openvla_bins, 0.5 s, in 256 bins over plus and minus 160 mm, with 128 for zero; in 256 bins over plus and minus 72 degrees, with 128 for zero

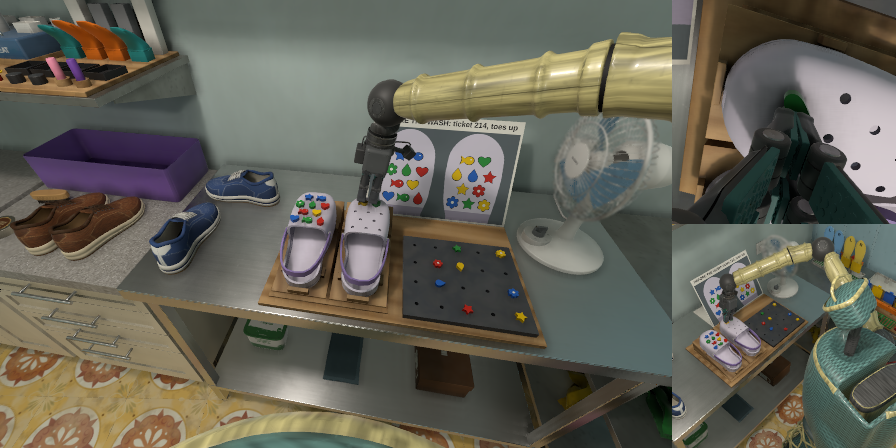R 80 -71 748, -11 72 68, -17 66 -73, 0. Base. Camera 615, 0 -74 -67

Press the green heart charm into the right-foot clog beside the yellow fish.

128 121 121 128 128 128 0 128 128 128
